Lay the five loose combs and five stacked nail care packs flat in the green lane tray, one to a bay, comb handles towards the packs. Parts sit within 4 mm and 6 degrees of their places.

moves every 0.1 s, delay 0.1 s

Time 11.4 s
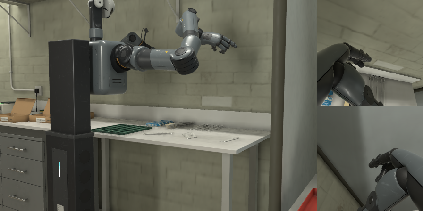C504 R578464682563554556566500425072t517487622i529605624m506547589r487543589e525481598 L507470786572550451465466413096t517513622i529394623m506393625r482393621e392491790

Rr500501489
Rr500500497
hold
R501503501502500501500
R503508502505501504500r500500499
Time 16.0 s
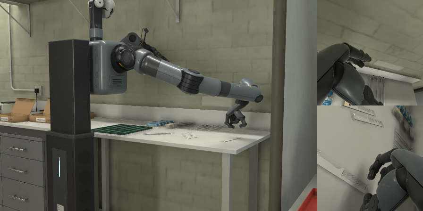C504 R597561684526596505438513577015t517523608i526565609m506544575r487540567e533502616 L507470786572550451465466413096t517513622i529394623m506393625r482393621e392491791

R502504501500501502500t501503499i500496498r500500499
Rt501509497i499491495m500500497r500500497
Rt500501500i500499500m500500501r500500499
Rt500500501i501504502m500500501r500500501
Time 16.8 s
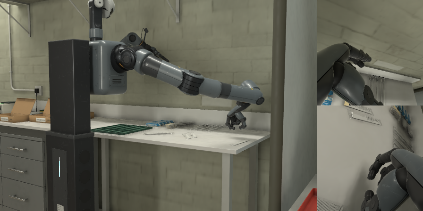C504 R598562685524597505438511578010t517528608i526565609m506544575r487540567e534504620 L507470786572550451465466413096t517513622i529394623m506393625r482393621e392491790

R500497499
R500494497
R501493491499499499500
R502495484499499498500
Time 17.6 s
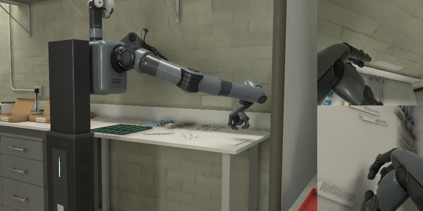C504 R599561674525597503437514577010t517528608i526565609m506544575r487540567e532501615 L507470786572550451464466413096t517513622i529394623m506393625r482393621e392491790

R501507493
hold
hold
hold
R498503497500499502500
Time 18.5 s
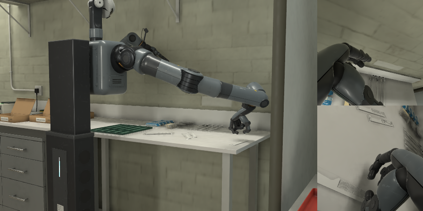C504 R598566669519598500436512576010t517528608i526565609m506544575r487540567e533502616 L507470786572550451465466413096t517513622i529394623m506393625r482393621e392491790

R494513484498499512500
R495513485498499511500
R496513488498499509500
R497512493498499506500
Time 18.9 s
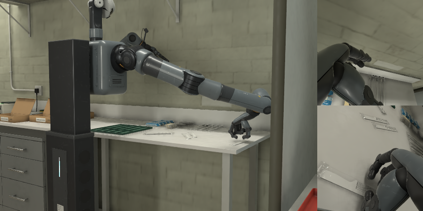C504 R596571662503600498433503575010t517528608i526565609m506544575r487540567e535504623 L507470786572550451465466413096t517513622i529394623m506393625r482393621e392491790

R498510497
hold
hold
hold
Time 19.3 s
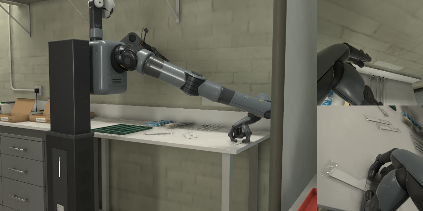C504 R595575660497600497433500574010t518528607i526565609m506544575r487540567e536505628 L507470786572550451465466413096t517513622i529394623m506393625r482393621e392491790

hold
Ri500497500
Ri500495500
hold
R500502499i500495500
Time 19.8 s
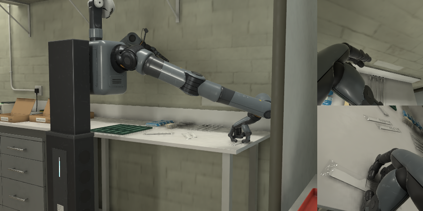C504 R595575660497600497433501574009t518528607i525563609m506544575r487540567e536505628 L507470786572550451465466413096t517513622i529394623m506393625r482393621e392491790

Rt500502500i500499500
Rt500505498i500497498m500500498r500500498
Rt501508497i500494496m500500497r500500497
Rt501508497
Rm500500497r500500497
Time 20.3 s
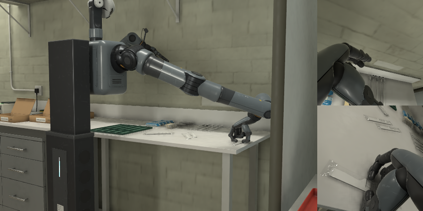C504 R595575660497600497433500574009t517528607i525563609m506544573r487540565e536505628 L507470786572550451465466413096t517513622i529394623m506393625r482393621e392491790

Rm500500497r500500497
Rm500500497r500500497
hold
Rm500500497r500500497
R500498500
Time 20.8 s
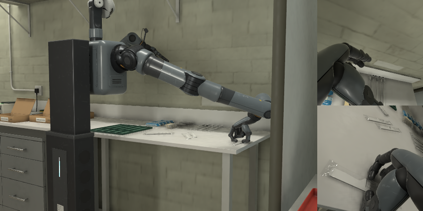C504 R595575660497600497433501574009t517528607i525563609m506544569r487540561e536505628 L507470786572550451465466413096t517513622i529394623m506393625r482393621e392491790

R499493501
R494488505i499492497m500500497r500501498
R486485510
R474486519
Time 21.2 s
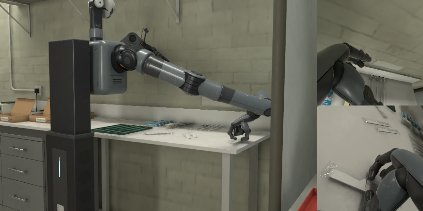C504 R593571662497600496433501574009t517528607i525562609m506544565r487541558e536504625 L507470786572550451465466413096t517513622i529394623m506393625r482393621e392491790

R466487526m500501498r500501499
R459490531e486503477
R456491535500499501500e487504482
R454493537e490504487
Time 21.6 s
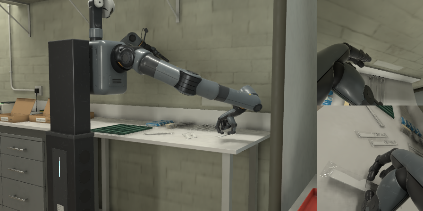C504 R578566673498600496432501574009t517528607i525562609m506545563r487542557e530503613 L507470786572550451464466413096t517513622i529394623m506393625r482393621e392491790

R453494537501499500500e492504491
R453495537
R453495536501499501500
R453496537
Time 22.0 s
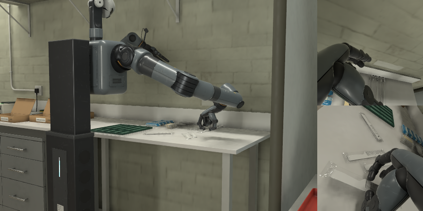C504 R555564691498600496431501572009t517528608i525562609m506545563r487542557e526505609 L507470786572550451465466413096t517513622i529394623m506393625r482393621e392491790

R453496538501499500500
R454497537501499500500e500512510
R453497537501498501500
R453497537
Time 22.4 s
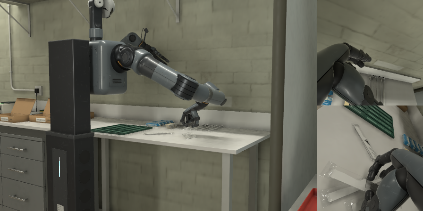C504 R537562704498600496430501571009t517528608i525562609m506545563r487542557e527508611 L507470786572550451465466413096t517513622i529394623m506393625r482393621e392491790

R453497537500499500500
R453498536500499500500
R453499537501499500500
R453499537501499500500e500519532
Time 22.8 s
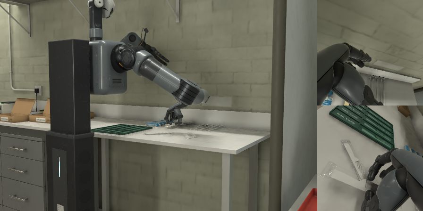C504 R515562722498600496429501570009t517528608i525562609m506545563r487542557e529515624 L507470786572550451465466413096t517513622i529394623m506393625r482393621e392491790

R453499536501499500500
R453500536
R453501536501499500500
R453501536
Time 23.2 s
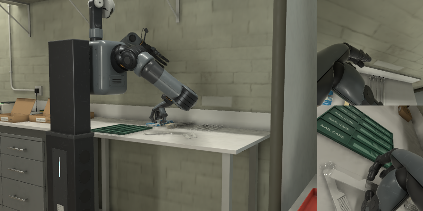C504 R497562736498600496428501569009t517528608i525562609m506545563r487542557e529521636 L507470786572550451465466413096t517513622i529394623m506393625r482393621e392491790

R456502534500499500500
R461503530
R467503524501499500500
R476503518
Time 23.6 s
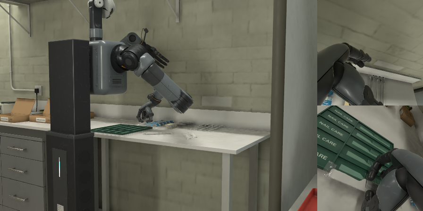C504 R479563750498600495427502568009t517528608i525562609m506545563r487542557e526526654 L507470786572550451465466413096t517513622i529394623m506393625r482393621e392491790

R483503512
R491502506
hold
hold
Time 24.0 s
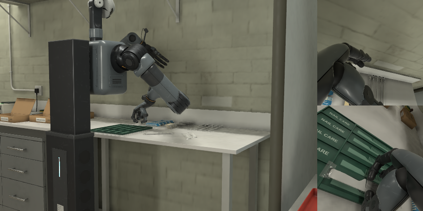C504 R473564754498600496427501568009t517528608i525562609m506545563r487542557e523527661 L507470786572550451465466413096t517513622i529394623m506393625r482393621e392491790

hold
R500504501
R499509503
R499513505
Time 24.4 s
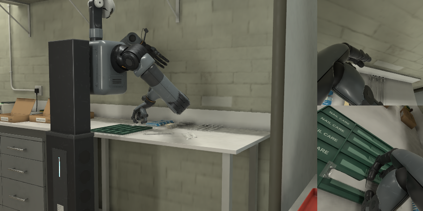C504 R473565755498600496427501568009t517528608i525562609m506545563r487542557e522527661 L507470786572550451465466413096t517513622i529394623m506393625r482393621e392491790

R501515505
R501514504
R500511502
R500506500
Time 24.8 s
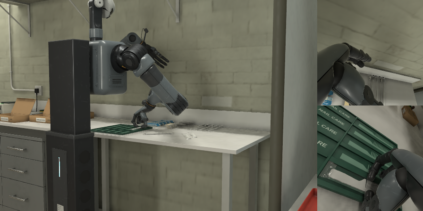C504 R473571757498600496427501568009t517528608i525562609m506545563r487542557e521529662 L507470786572550451465466413096t517513622i529394623m506393625r482393621e392491790

hold
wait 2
Rt501506498i499494497r500501500
Rt501502499i500498499
Rt500499500i500501500r500499500
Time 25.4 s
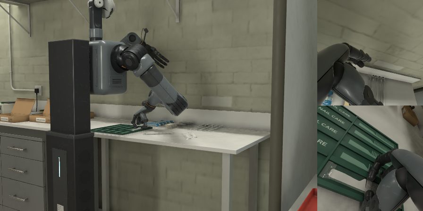C504 R473572757497600497427500568009t517528608i525562609m506545563r487542557e520529662 L507470786572550451465466413096t517513622i529394623m506393625r482393621e392491790

Rt500498500i500502500r500499500
R500500500
R500496500
R500492499
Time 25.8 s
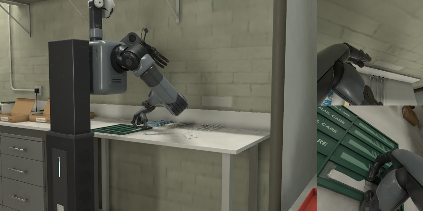C504 R473572757498600497427501568011t517527607i525563609m506545563r487542557e520529662 L507470786572550451465466413096t517513622i529394623m506393625r482393621e392491790

R503488498504499500500t500501500i500502500m500499503r500499503
R506487497509498499500m500499507r500499505
R513488493514497498500i500501500m500499509r500499505
R519489489517497497500m500499507r500499506
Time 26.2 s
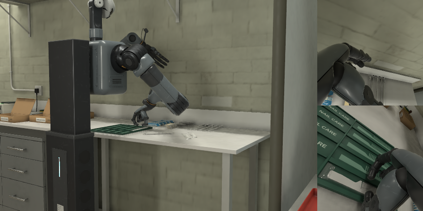C504 R474567756498600503426497567011t517527608i526565609m506544566r487541559e522528659 L507470786572550451465466413096t517513622i529394623m506393625r482393621e392491790

R524491487520495495500m500500505r500500505
R528493485522494494500r500500504
R532494483521493491500m500501502
R536495482519493488500e497493456
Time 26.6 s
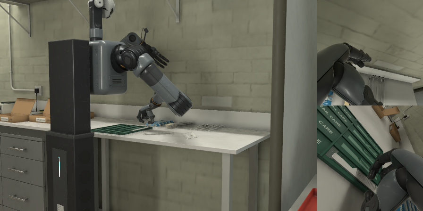C504 R484563752504595531421484559011t517527608i526565609m506543574r487540566e523527642 L507470786572550451464466413096t517513622i529394623m506393625r482393621e392491790

R542496479515492485500
R548497477510491482500
R552498476502490481500
R552499475494491482500
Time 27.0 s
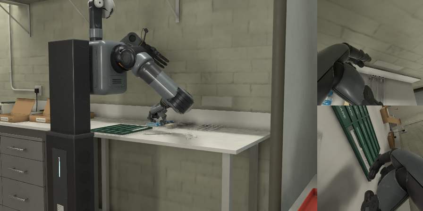C504 R502561744518583553411490545011t517527608i526565609m506544575r487540566e524522624 L507470786572550451464466413096t517513622i529394623m506393625r482393621e392491791

R552500476487491485500
R552501477481492489500
R550502478478492494500
R546502479478493498500
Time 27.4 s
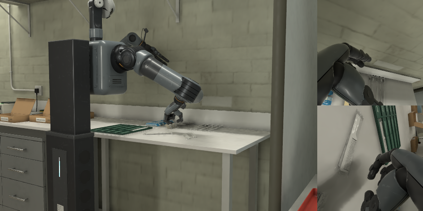C504 R525561733529585543406516531011t517527608i526565609m506544575r487540566e532510623 L507470786572550451465466413096t517513622i529394623m506393625r482393621e392491790

R541503482480494502500
R535503484483495504500
R527503487488496505500
R519503491492497505500
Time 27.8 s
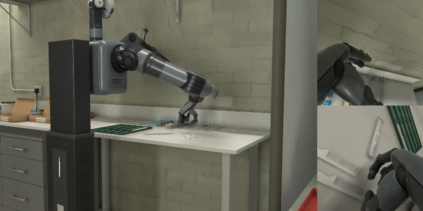C504 R543562724525595521404522516011t517527608i526565609m506544575r487540566e537505631 L507470786572550451465466413096t517513622i529394623m506393625r482393621e392491791

R510503495495498503500
hold
hold
hold
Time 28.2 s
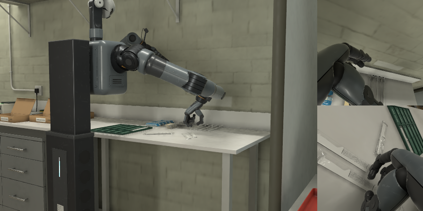C504 R548563721520597515402518511011t517527608i526565609m506544575r487540566e538504635 L507470786572550451465466413096t517513622i529394623m506393625r482393621e392491790

R499503498499500501500
R498506496497500503500
R497509494495500505500
R496510493494501506500
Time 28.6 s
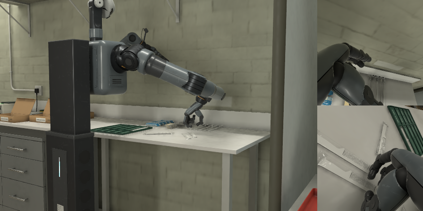C504 R547565720517598512402516511011t517527608i526565609m506544575r487540566e538505636 L507470786572550451465466413096t517513622i529394623m506393625r482393621e392491790

R496511492493501508500
R496512492492501509500
R496513493492501508500
R497513494493501506500
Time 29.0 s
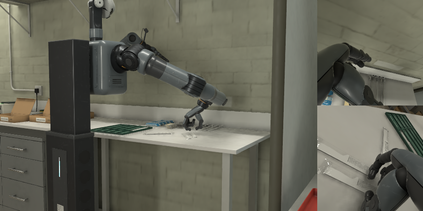C504 R545569717507600502401506511011t517527608i526565609m506544575r487540566e538507639 L507470786572550451465466413096t517513622i529394623m506393625r482393621e392491791

R498512496
R499510499498500502500
R500506499499500501500
hold
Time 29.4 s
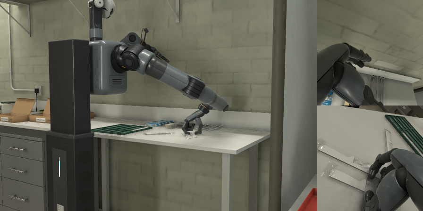C504 R544575715500600495401501511011t517527608i526565609m506544575r487540566e537509642 L507470786572550451465466413096t517513622i529394623m506393625r482393621e392491791

hold
Rt500505500i499495500
hold
hold
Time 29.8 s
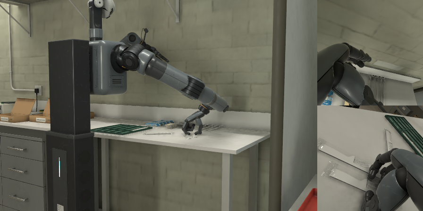C504 R544575715500600495401500511008t517529608i525563609m506544575r487540566e537509642 L507470786572550451465466413096t517513622i529394623m506393625r482393621e392491790

Rt500500499i500499499
Rt501503498i500496498m500500498r500500498
Rt501506497i499493496m500500497r500500497
Rt501507497
Rt501508497m500500497r500500497
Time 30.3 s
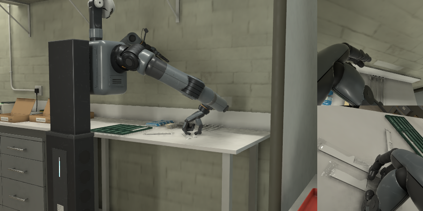C504 R544575715500600495401500511009t517529607i525563609m506544572r487540564e537509642 L507470786572550451465466413096t517513622i529394623m506393625r482393621e392491790

Rm500500497r500500497
Ri499492497m500500497
R500499500m500500497r500500497
R500494500
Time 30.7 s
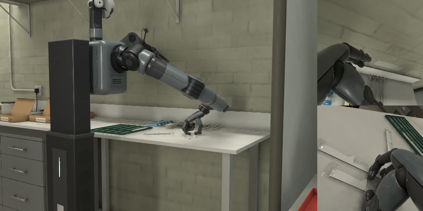C504 R544575715500600495401501511008t517529607i525563609m506544569r487540561e537509642 L507470786572550451465466413096t517513622i529394623m506393625r482393621e392491790

R496488502500501500500m500500497r500501497
R488484507500502500500
R477484513500504500500m500500497r500501498
R466485521500507500500
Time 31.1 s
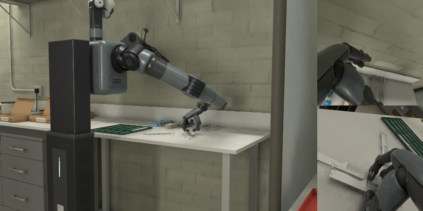C504 R541570717500600495401501513008t517529608i525563609m506544566r487541558e538508641 L507470786572550451465466413096t517513622i529394623m506393625r482393621e392491791

R456488526500509500500e495510504
R450492530501511500500m500501499r500501499
R448494531501512500500
R447495531500513500500
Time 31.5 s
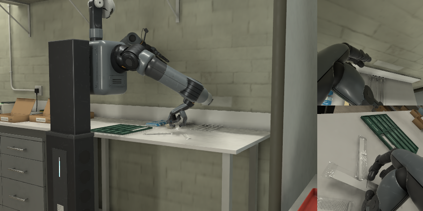C504 R522565728500600495404501528009t517529608i525563609m506545564r487542557e536512643 L507470786572550451465466413096t517513622i529394623m506393625r482393621e392491791

R447497531500513500500
R446499531501514501500
R447500531501514501500
R447501531501514500500e487515524
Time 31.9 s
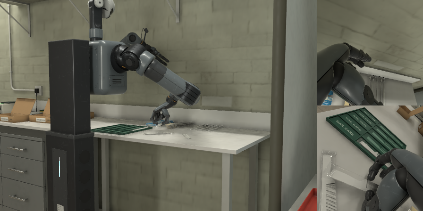C504 R499564742498600495411501546009t517529608i525563609m506545564r486542556e533516650 L507470786572550451465466413096t517513622i529394623m506393625r482393621e392491791

R447502531501513500500
R447503530501512500500
R452504528501510500500
R458506524501508500500
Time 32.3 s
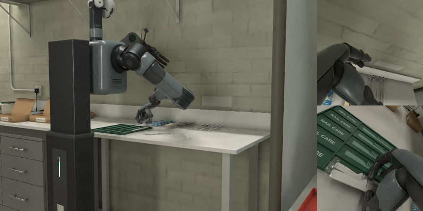C504 R476565755498600495421501562009t517529608i525563609m506545564r486542556e528522662 L507470786572550451465466413096t517513622i529394623m506393625r482393621e392491790

R467507519501506500500
R477507514
R486505508500502500500
hold
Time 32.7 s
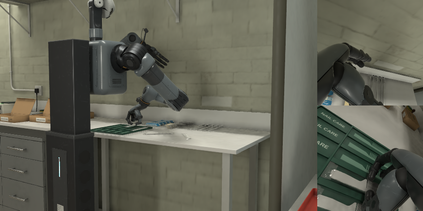C504 R464568762497600496426501567009t517529608i525563609m506545564r486542556e522525671 L507470786572550451465466413096t517513622i529394623m506393625r482393621e392491790

hold
R500500500501500500500
R500500500
hold
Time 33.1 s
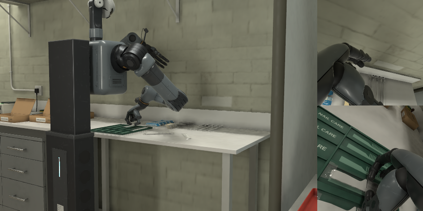C504 R463568763497600496427500568009t517529608i525563609m506545564r486542556e521525672 L507470786572550451465466413096t517513622i529394623m506393625r482393621e392491790

R500502500
R500506500500501500500
R500508500
R500508500
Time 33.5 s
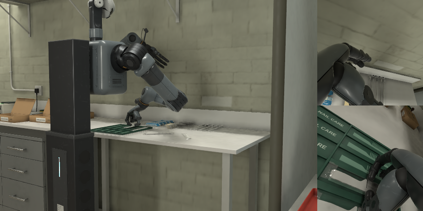C504 R463570763497600496427501569009t517529608i525563609m506545564r486542556e521525672 L507470786572550451465466413096t517513622i529394623m506393625r482393621e392491790

R500507500
hold
hold
hold
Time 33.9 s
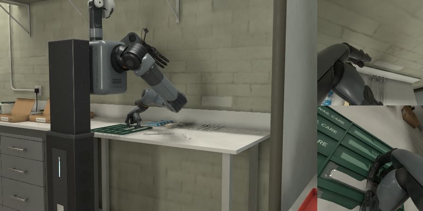C504 R463572763497600496427500569009t517529608i525563609m506545564r486542556e520526671 L507470786572550451465466413096t517513622i529394623m506393625r482393621e392491790

Rt501504499i500496498
Rt500499500i500499500
R500500500i500501500
Rt500498500i500502500
hold
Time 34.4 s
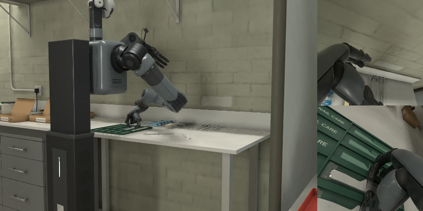C504 R463572763497600496427500569010t517528608i525563609m506545564r486542556e520526671 L507470786572550451465466413096t517513622i529394623m506393625r482393621e392491790

Rt500499500
R500497500
R500493500t500501500i500501501
R502489499502500500500i500502500m500499503r500499503
R505487496507499500500i500501500m500500506r500498506
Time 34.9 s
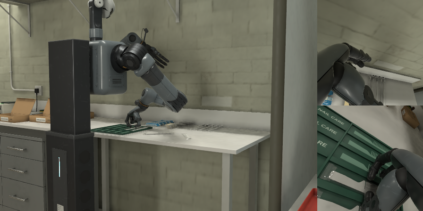C504 R463570763497600496427500569012t517527608i526564609m506545564r486542556e520526672 L507470786572550451465466413096t517513622i529394623m506393625r482393621e392491790

R510487491512497499500m500500506r500498508
R518489486517496499500t501500500m500500506
R524491483520495498500m500499505r500500504
R528492480523494496500m500499504
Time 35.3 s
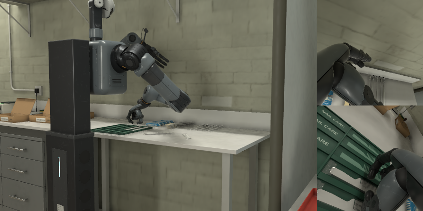C504 R467565760498599513425490565011t517528608i526565609m506545570r487540564e524526662 L507470786572550451464466413096t517513622i529394623m506393625r482393621e392491790

R532493476523493493500r500500502
R536495473521492490500m500500502
R541496471517491487500m500500501
R547497468511491484500
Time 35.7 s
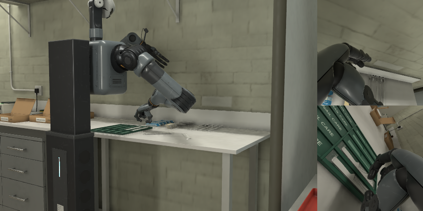C504 R483561750506588547416479550011t518528608i526565609m506544575r487540567e528521632 L507470786572550451464466413096t517513622i529394623m506393625r482393621e392491790

R550498466504490482500
R551499466497490481500
R551501467490491483500
R550501467484492485500
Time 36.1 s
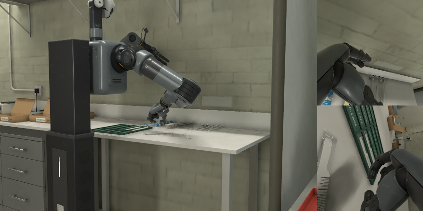C504 R502560737519583553407497538011t518528608i526565609m506544575r487540567e531511621 L507470786572550451464466413096t517513622i529394623m506393625r482393621e392491790

R550501467480492489500
R550502468477492493500
R546503470478492498500
R541504474481493502500
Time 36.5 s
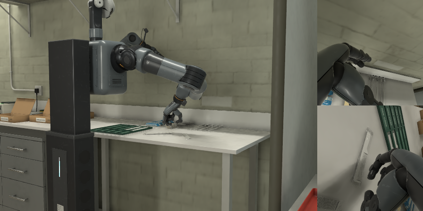C504 R523561723527590534405521523011t518528608i526565609m506544575r487540567e536498620 L507470786572550451465466413096t517513622i529394623m506393625r482393621e392491790

R533504478486495503500
R524504484490497503500
R515503490494498502500
R506501496497499501500
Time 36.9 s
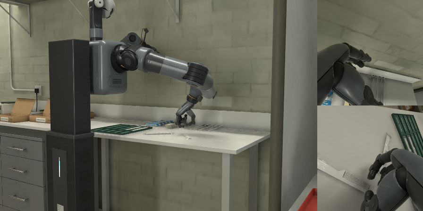C504 R537563713522596516403521510011t518528608i526565609m506544575r487540567e538495623 L507470786572550451465466413096t517513622i529394623m506393625r482393621e392491790

R501500499
hold
hold
R499503498499500501500
